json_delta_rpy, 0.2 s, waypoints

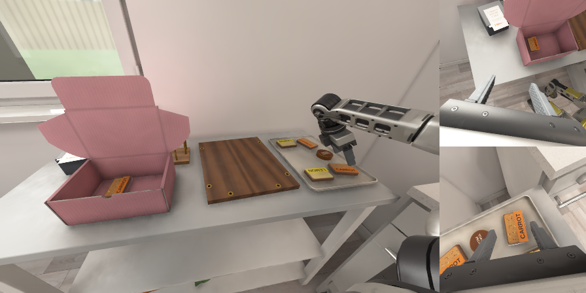R 311 -625 922, -32 -47 -82, -85 52 4, 69. L 453 354 1112, 36 -35 -87, -70 -72 0, 70. Base. Head -26 32. Camera 120 -40 1228, 76 -37 -53, -44 -90 0

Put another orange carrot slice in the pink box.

{"right": {"position": {"x": -7.2, "y": -7.5, "z": -6.0}, "rotation": {"roll": 0.2, "pitch": -2.5, "yaw": 0.4}}, "left": {"position": {"x": 0.3, "y": 0.3, "z": -0.5}}, "base": {"forward": 0.0, "left": 0.1, "turn_left": 0.0}}
